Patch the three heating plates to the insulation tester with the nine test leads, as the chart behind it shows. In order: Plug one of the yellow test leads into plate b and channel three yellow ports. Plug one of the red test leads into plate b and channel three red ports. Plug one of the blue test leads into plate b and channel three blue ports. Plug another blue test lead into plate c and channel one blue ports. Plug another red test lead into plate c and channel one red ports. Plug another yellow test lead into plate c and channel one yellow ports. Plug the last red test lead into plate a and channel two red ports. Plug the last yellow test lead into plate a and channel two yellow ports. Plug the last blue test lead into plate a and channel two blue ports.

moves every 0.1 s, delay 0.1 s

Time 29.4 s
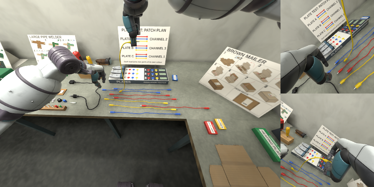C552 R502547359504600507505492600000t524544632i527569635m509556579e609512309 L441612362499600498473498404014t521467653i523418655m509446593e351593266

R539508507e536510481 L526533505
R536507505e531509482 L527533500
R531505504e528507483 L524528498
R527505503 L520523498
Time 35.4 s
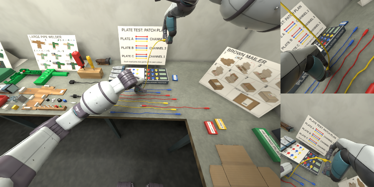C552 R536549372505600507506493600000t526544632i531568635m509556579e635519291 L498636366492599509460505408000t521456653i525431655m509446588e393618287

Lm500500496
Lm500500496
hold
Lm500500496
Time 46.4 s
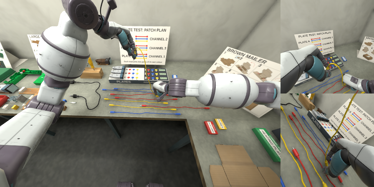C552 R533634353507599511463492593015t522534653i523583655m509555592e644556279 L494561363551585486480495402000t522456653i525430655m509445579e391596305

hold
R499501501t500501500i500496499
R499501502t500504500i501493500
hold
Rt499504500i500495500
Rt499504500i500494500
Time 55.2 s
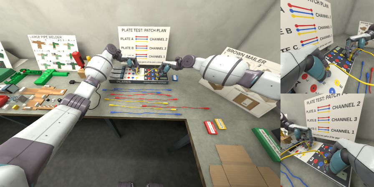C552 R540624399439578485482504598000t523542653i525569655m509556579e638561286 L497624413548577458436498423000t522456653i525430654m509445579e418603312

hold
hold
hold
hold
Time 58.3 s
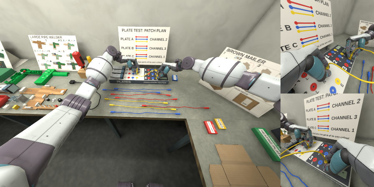C552 R540626399439578486482504598000t523542653i525568655m509556579e638563286 L497627414548577458436498423000t523455652i526431654m509445579e419604312

R499498501 L500497501
R498497501 L500497501
R499497501 L500497500
hold
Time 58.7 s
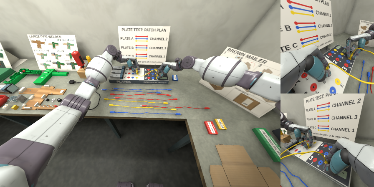C552 R540626398440578485482505598000t521542653i525568655m509556579e638562285 L497626412548577458436497423000t521455652i526430654m509445579e418604311

hold
hold
Lt506478492i503521492
Rt503521493i504480491 Lt505481493i502518493
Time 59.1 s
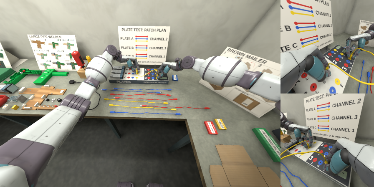C552 R540626398440578485482505598000t521542653i525568655m509556579e638562285 L497626412548577458436497423000t521455652i526430654m509445579e418604311

Rt501509498i501491497 Lt502492498i500508498
Rt499500500i499500500 Lt500501500i500500499
Rt500499500i498501500 Li501500500
Lt501500500i501500500
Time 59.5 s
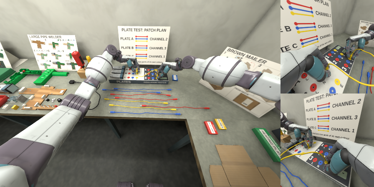C552 R540625398440578485482505598003t520539653i525569655m509556579e638562285 L497625413548577458436497423000t520457652i525429655m509445578e418604311

Rt501500499i500501499 Lt501500500i500499500
Rt501499499i500502499 Lt501502499i500498499
Rt501496500i499508500m500500502 Lt500503499i499497499
Rt501496500i499508500m500498505
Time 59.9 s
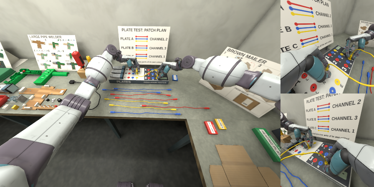C552 R540625398440578485482505598006t521537653i525572654m509556579e638562285 L497625413548577458436497423003t521459652i525427654m509445578e418604311

Rm500498509 Lt500501501i499497501m500501504
R500500500t500501500i499502500m500499505 L500500500t500501501m500502508
R500491500m500500503e501493501 L500491500i499498500m500502509
R500479500t500503500m500500503e504487499 L500478500i499499500m500502505
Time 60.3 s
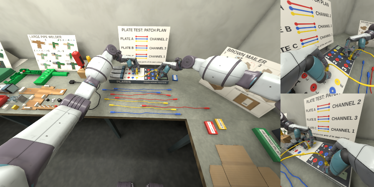C552 R539623398439578485482505598009t522536653i523578655m509554587e638562285 L497623412548577458436497423005t521461653i524423655m509447587e418604311

R500465500e505482500 L500463500t500501501m500500503
R500460499t500502500m500500503e505480500 L500455500i500499500m500500503
R500454499m500500503 L499450499
R502452499 L497450498500499501500m500499503
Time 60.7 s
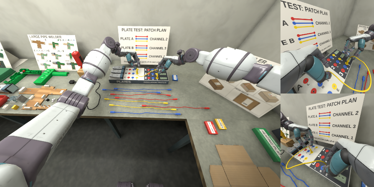C552 R539609398440578485482504598007t522538653i523578655m509554591e641554285 L497608413548577458436497423006t521462653i524422655m509447590e416598314

R509457494500501496500m499501502 L490458492502496505500
R516464487502503492500 L482467487504493508500
R519474483502503490500e516473484 L479477484505492509500m499499501e468498489
R517482484502503491500e513478486 L482485486504493507500
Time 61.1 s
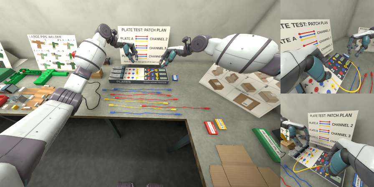C552 R546593393447584489486504599007t522538653i523578655m508555592e646544280 L490593408543584467444496417007t521462654i524422655m508446592e407595313

R510492490501501494500 L489493492502496504500
R505499497
hold
hold
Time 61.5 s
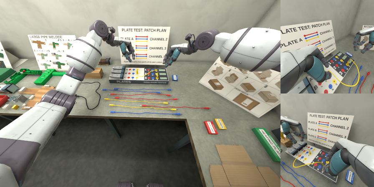C552 R548592391450586490487504599007t522538653i523578655m508555592e647541277 L488592407542585469447496416007t521462654i524422655m508446593e403595311

L500500500500500500500
hold
hold
R499500500
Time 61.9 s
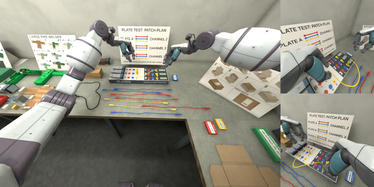C552 R548592391450586490487504599007t522538653i523578655m508555593e647541278 L488592407542585469447496416007t521462654i524422655m508446593e403595312

L500501500
hold
hold
hold
Rt499496501i499506501
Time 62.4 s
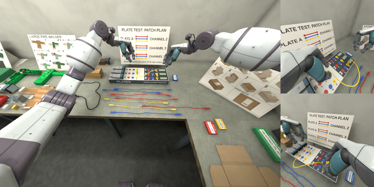C552 R548592391450586490487504599007t522538653i523578655m508555593e647541278 L488592407542585469447496416007t521462654i524422655m508446593e403595312

Rt499483503i498521503
Rt500468503i498536502
Rt500457498i499538498
Rt500465496i500529495
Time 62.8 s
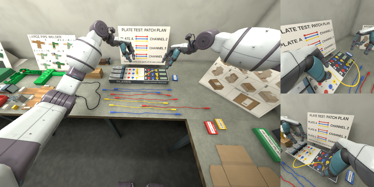C552 R548592391450586490487504599057t521507656i521614657m508555593e647541278 L488592407542585469447496416007t521462654i524422655m508446593e403595311

Rt500479496
hold
Ri500503499
Rt500502501i500499501 L499500500t501501499i500499500
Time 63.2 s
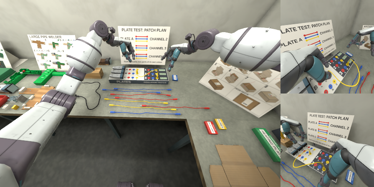C552 R548592391450586490487504599085t521486652i521629653m508555593e647541278 L488592407542585469447496416007t521462654i524422655m508446593e403595311

R501503497500501498500t500506502i500495502 L494499495501499502500t501504500i499495500
R503507493501502497500t500509501i500492501 L486499489501498503500t500505500
R504511488501502495500t500511501i500490501 L478499482502498505500
R504513486502502494500t500510500i500490500 L473499478502497506500
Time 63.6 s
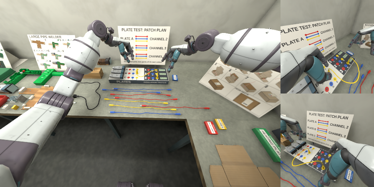C552 R549595389453588492489504599070t521496654i522619655m508555593e648541276 L482592403539587471449495414014t521466653i523418655m508446593e398596308

R504515485502502493500t500510500i500491500 L471499476503497506500
R505518484502502493500t500510500i500491500 L470500476503497506500
R506518483501502492500t500510499i500490498 L470499476503497506500
R506518483502502492500t500509495i500489493e504498494 L471499476502497507500
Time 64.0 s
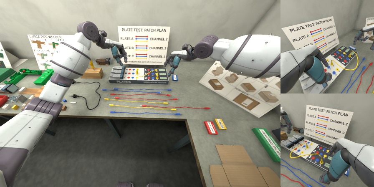C552 R551602383462592495492502600051t522509653i522606654m508555593e651541273 L470592394533592478453495412015t521467653i523418655m508446593e386598300

R506518483502503492500t501510488i501490487 L470499476502497507500
R506518483502503492500t502510484i503491484 L470500476502497507500
R506519482501503492500t502506487i503492488 L470500476502497506500
R505519483501502492500t501506491i502491494 L470502476502497506500
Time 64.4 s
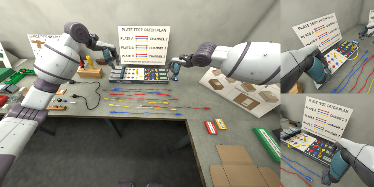C552 R554609376472596499497500600031t524522637i524592636m508555593e653542270 L458592385525595483458495409015t521467653i523418655m508446593e374597291

R505518483502502492500t500507496i501491499 L471505477502497507500
R505518483502502492500t500510498i500495500 L473511477503497508500
R506519483502503492500t500508499i500495500 L476518479503497507500
R506519483501503491500t500506500 L478524482503497507500
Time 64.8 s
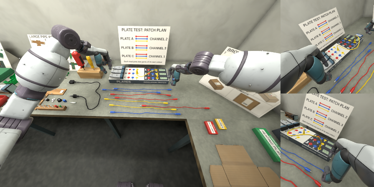C552 R556616369483598502500498600017t524532633i525584635m508555593e654544268 L446596376517598489463496407015t521467653i523418655m508446593e363596280

R506518483502503491500t500501500i500497500e500503499 L481530485502497507500
R505519484502502492500t501500500 L484533487502497507500
R505518485502502493500t500501500i500499500 L486534488503497507500
R505518485501502493500t500501499i500497499 L487534488503497507500
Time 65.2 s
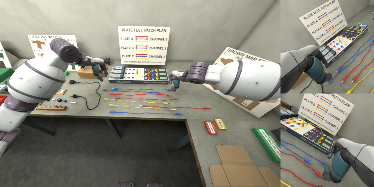C552 R559625362495600505504495600013t524534633i526581635m508555593e654547267 L438611371507600494468496405015t521467653i523418655m508446593e356597270

R505514487501502493500t500500499i500499500 L488531488503497506500
R504513488501502494500t500501500i500499500 L489528490502497505500
R503510491501501495500i500501500 L491523492502497505500
R502509492501501496500 L492519494502498504500
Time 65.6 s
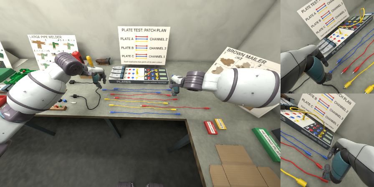C552 R561630358503600507505493600012t524535633i526580635m508555593e654549267 L433622367500600497472497404015t521467653i523418655m508446593e353599262

R502506495 L496512496
hold
L500500500
hold
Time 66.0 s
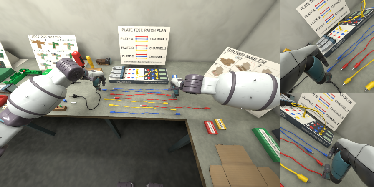C552 R561631357504600507506493600012t524535633i526580635m508555593e654550267 L432624367499600498472498404015t521467653i523418655m508446593e352599259

hold
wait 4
R496509502500505500500e494502510
R493518503500509500500
R490524503500511499500
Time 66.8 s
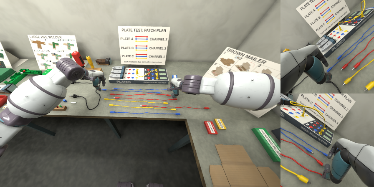C552 R560634358504600507512493599012t524535633i526580635m508555593e651551270 L432623367499600498472498404015t521467653i523418655m508446593e352599260

R492524503500510499500
R494521501500507500500
R498517500500503500500
R500510500
